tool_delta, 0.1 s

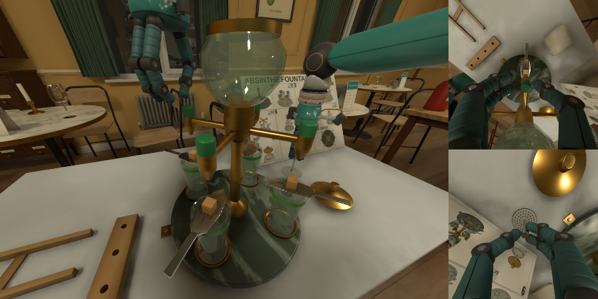R 215 232 380, 0 100 0, -44 0 -90, 6, tips 0 -12 145, 12 12 146, -12 11 147. L -88 43 280, -1 100 -1, 45 2 89, 32, tips 0 25 145, 12 -25 147, -12 -24 146. Base. Head 1 30. Camera 301, 0 50 87, 100 0 0

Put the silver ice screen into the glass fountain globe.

R500500500500500500494t500507496i500494497m500493497 L519493495499499500501t500500500i500500501m500499501 B500500500 E501500
